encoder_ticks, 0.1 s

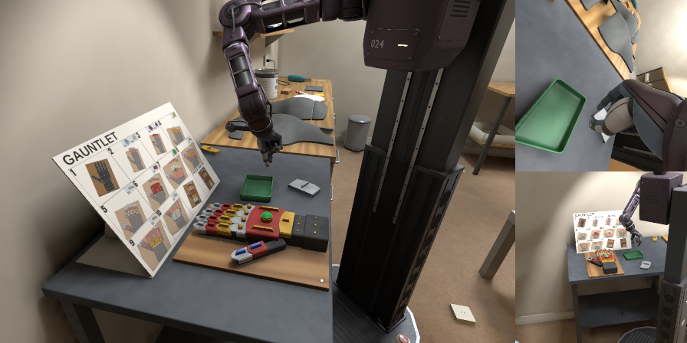R joints 80 44 -135 108 -89 67 19, 279 -221 109, -6 23 -97, -77 -62 -10, 11, tips 13 23 105, 13 56 106, 5 37 62, -9 33 55, -18 34 49. Torso joints 836. Base. Camera 725 403 478, -48 -74 -47, -84 54 2
2962,2545,515,3281,1030,2812,2264,11,13,23,105,13,56,106,5,37,62,-9,33,55,-18,34,49,836,0,0,2048

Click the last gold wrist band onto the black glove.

2962,2670,523,3254,965,2823,2118,11,13,23,105,13,56,106,5,37,62,-9,33,55,-18,34,49,836,0,0,2048
